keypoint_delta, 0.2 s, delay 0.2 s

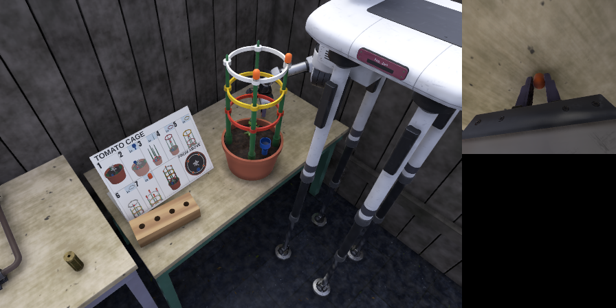R 172 1116 1301, 0 100 -1, -9 1 100, 23. Base. Camera 1153, 0 74 67, 100 0 0

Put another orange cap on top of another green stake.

R474410479499499522503499477 B500500500
